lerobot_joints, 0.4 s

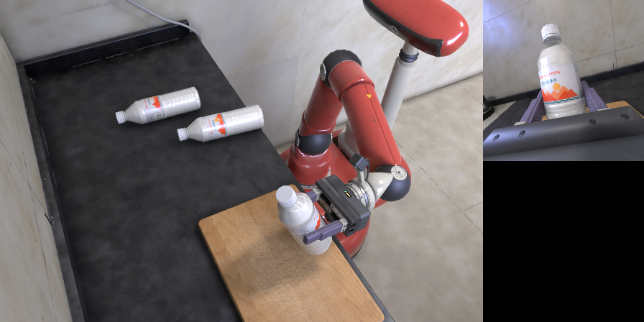R joints -70 10 3 88 -98 71 -77, 416 445 953, 99 5 9, 6 -100 -6, 64. Torso joints 141. Camera 687 780 1635, -27 -58 -77, -90 43 0
{"j1.pos": -70.5, "j2.pos": 10.0, "j3.pos": 2.7, "j4.pos": 87.6, "j5.pos": -98.4, "j6.pos": 71.1, "j7.pos": -76.5, "grip.pos": 58, "t1.pos": 141.3}

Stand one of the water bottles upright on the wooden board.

{"j1.pos": -73.7, "j2.pos": 19.7, "j3.pos": 1.7, "j4.pos": 84.8, "j5.pos": -118.1, "j6.pos": 76.1, "j7.pos": -66.4, "grip.pos": 45, "t1.pos": 141.5}
